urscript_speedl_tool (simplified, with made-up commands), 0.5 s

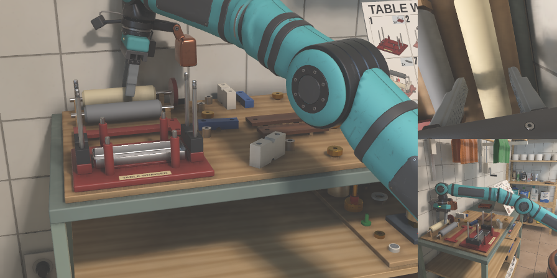R -184 318 1187, -19 98 -5, -25 0 97, 54. Camera 1149, 0 35 94, 100 1 0

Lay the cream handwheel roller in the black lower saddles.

speedl(in_tool([-0.003, 0.001, 0.020, 0.00, 0.00, 0.00]), a=5)
rq_move(129)
